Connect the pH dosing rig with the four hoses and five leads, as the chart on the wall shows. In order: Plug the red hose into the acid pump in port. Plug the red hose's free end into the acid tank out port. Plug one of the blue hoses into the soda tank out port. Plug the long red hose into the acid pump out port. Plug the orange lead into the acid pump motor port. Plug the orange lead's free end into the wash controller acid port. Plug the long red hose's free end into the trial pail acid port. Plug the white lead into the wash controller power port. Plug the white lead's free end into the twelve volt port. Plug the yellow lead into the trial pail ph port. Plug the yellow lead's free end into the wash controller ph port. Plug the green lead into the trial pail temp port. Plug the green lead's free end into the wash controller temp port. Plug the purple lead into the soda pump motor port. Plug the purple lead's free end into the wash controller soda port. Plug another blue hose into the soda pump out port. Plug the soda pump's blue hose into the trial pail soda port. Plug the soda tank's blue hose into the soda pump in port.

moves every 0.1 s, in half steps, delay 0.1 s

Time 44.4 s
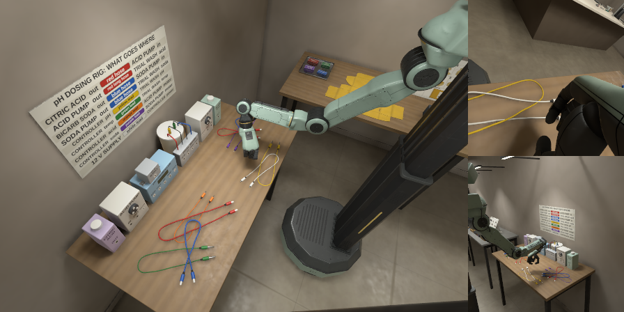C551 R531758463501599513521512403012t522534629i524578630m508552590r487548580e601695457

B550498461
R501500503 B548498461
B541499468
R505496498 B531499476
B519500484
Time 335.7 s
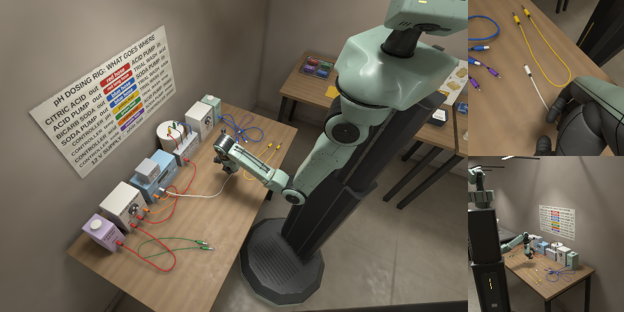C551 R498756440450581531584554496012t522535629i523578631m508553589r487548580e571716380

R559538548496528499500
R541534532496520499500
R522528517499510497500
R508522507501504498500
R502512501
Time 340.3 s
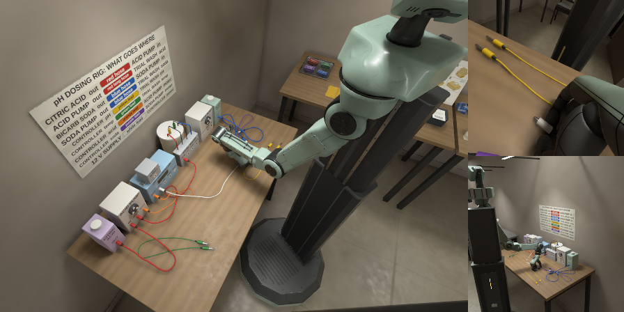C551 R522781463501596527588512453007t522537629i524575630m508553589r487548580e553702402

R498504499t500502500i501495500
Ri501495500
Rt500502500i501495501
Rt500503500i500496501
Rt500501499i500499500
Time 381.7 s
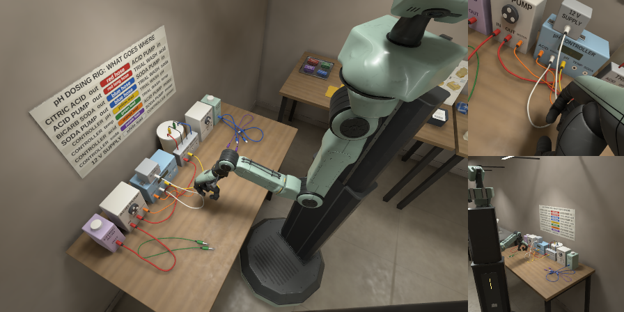C551 R481753389513595473413524542012t522534629i523578630m508552589r487549579e583711374

R472522438505416504500
R473522436504418506500
R473522436502418507500
R473522436502418507500
R471522434499418508500
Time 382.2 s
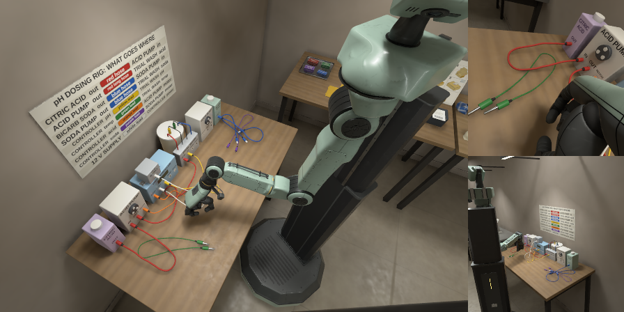C551 R475759373523597494408520467012t522534629i523578630m508552589r487549579e572710376

R473524435499420508500
R474526439499426508500
R477530447498440506500
R483534460497462503500
R490528475497482501500
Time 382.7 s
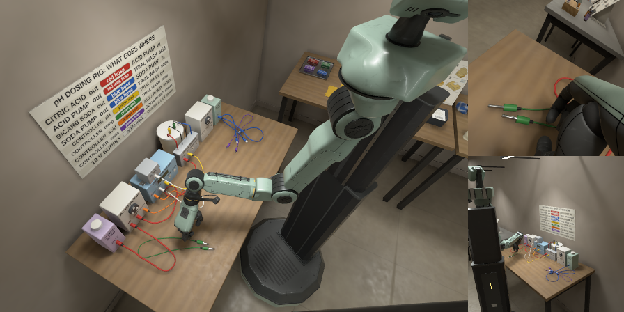C551 R467766357515599508451515414012t522534629i523578630m508552589r487549579e555707376

R495514490
hold
hold
R508502496490492498500
R515506493481484495500
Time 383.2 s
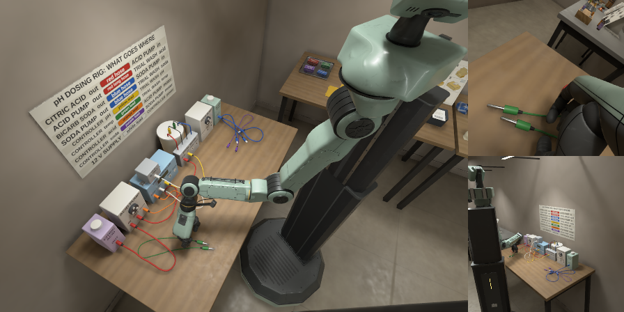C551 R466770353514599508458513410012t522534629i523578630m508552589r487549579e552706375

R518510492474478490500
R521512491472476490500
R513514494479482492500
R508518496489490494500
R503522499
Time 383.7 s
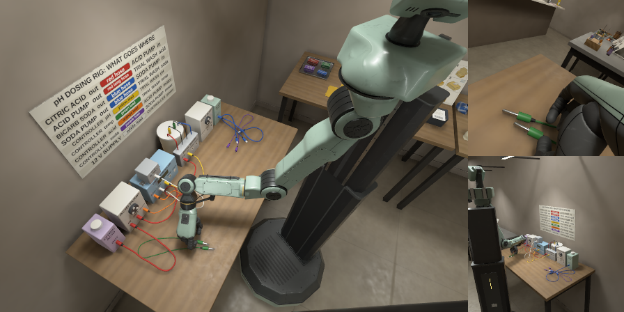C551 R471773350521597491475496403012t522534629i523578630m508552589r487549579e545704378

R500528500
R500532500
R502530501
R502518501
hold
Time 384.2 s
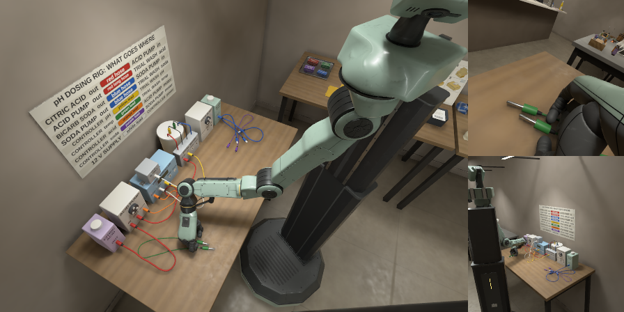C551 R471781350523597490477495403012t522534628i523578630m508552589r487549579e542702378

hold
Rt500500501
hold
Ri500499500
hold
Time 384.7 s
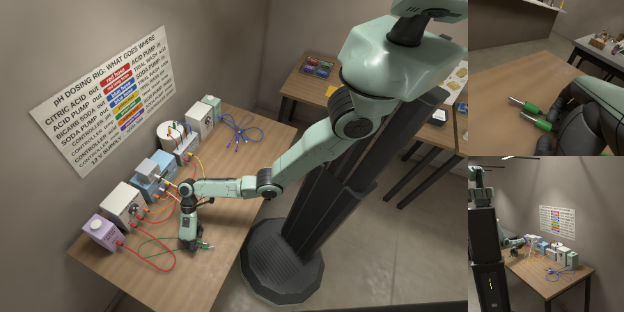C551 R471781350522597490477495403011t522535628i523578630m508552589r487549579e542702378

Rt500499501
hold
hold
Rt500503500i501496500
R501504498t500504500i501495500
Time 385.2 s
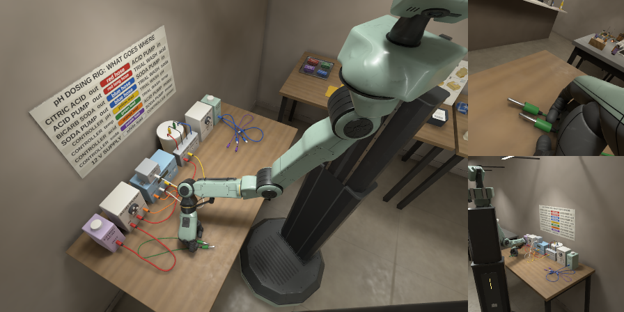C551 R471781350522597490477495403011t523535629i523577630m508552589r487549579e542702378

hold
R501504498t499503500i500495500
Ri500495500
Ri500495500
Rt499497501i500499500
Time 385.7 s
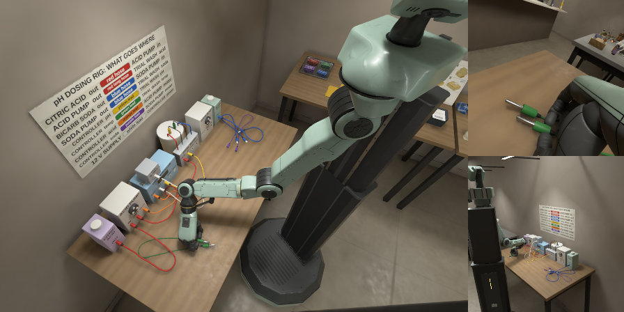C551 R471781350522597490477495403003t523539628i524570631m508552589r487549579e542702378

Rt500504498i501495497m500500499r500500499
R502504501t501509496i502490495m500500496r500500496
Rt501513495i502487494
Ri502488494m500500496r500500497
Rm500500496r500500497
